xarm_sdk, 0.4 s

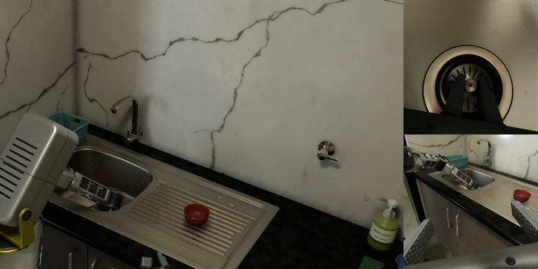R 348 -67 1080, -8 97 -22, 96 14 26, 110. L 266 677 660, -28 59 -76, 91 42 -1, 17. Camera 223 -1062 2021, 21 85 -48, 98 -19 10
right.set_servo_cartesian([347.8, -67.3, 1080.2, 130.9, -70.0, 145.7])
right.set_gripper_position(850)
left.set_servo_cartesian([265.6, 676.8, 660.1, -179.5, -40.9, 114.6])
left.set_gripper_position(131)

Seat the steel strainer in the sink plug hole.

left.set_servo_cartesian([265.6, 676.8, 660.6, -179.5, -40.9, 114.6])
left.set_gripper_position(247)
